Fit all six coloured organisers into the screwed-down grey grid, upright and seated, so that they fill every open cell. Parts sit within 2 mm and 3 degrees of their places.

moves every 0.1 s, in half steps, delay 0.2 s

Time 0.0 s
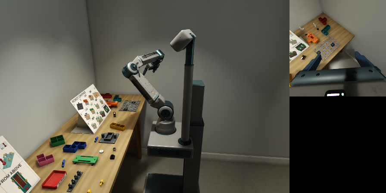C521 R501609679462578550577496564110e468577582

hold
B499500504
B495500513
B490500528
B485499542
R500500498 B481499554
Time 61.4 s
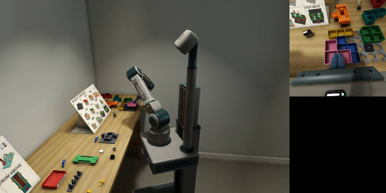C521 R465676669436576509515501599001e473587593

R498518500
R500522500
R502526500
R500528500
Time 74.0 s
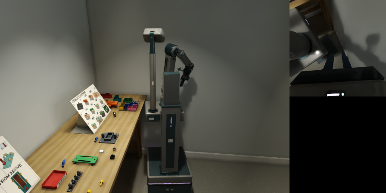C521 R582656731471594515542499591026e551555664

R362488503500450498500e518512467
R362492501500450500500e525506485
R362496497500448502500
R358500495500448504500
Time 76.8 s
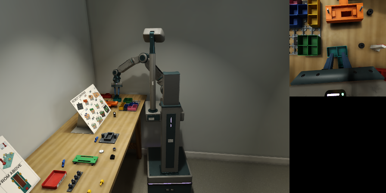C521 R417677727499594466400500505026e492580723

hold
R504520490500500502500
R505540482
R503546482
R500538490
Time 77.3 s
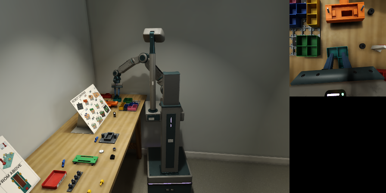C521 R418680725498594466400500505026e492580723

R500532496
R502530498
R500522500
R500512502
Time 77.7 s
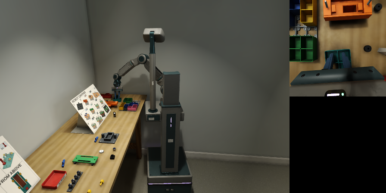C521 R418688723498594466400500505026e490583724

hold
hold
R500500500500502500474
hold
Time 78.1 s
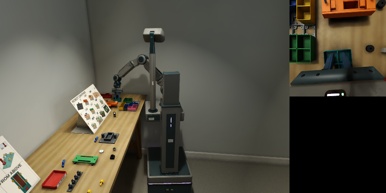C521 R418691723498594466400500505026e489584725

hold
hold
R500498500
R500488500
R500476500
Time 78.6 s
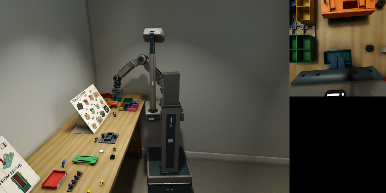C521 R418691723498594466400500506001e489584725

R502464500
R502456500
R500456500
R500462500
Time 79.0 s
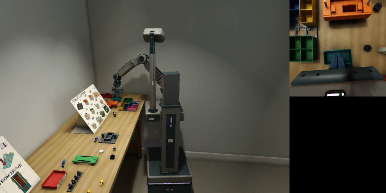C521 R418686723497594466400500506001e490582724

R500478498
hold
R500498500
hold
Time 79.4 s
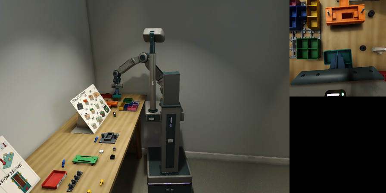C521 R418679723497594466400500506001e493579722

hold
hold
R506496498500490500500
R512494495500480500500
R520490495500472500500
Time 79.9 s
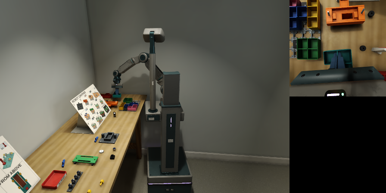C521 R418678723498594466400500503001e493579722

R524488493500464500500
R526488493500460500500
R526492493500460500500
R528492493500460500500
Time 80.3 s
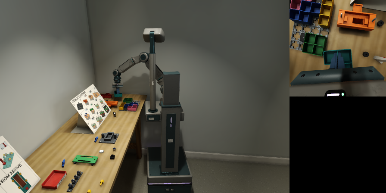C521 R422676722505594466402499482001e494578722

R528492493500460498500
R526494493502460498500
R524494493502460500500
R526494493500460500500
